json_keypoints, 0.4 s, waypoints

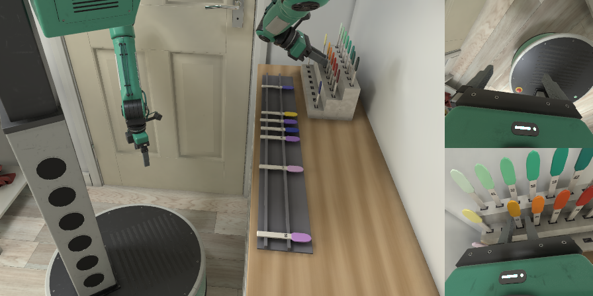R 736 -60 930, 72 -50 -48, -57 -82 0, 27. L 175 253 526, 0 0 -100, -2 -100 0, 110. Camera -77 -839 1412, 39 68 -62, 88 -48 1
{"right": {"points": [649.2, -0.4, 986.8, 749.4, -41.1, 929.8, 722.8, -79.7, 929.9]}, "left": {"points": [174.9, 253.3, 645.7, 174.1, 188.1, 525.8, 176.1, 318.1, 525.6]}}

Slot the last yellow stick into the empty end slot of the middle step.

{"right": {"points": [600.4, 20.3, 1052.5, 670.3, 0.8, 954.1, 643.7, -37.9, 954.1]}, "left": {"points": [174.8, 252.9, 645.8, 174.1, 187.9, 525.9, 175.8, 317.9, 525.8]}}
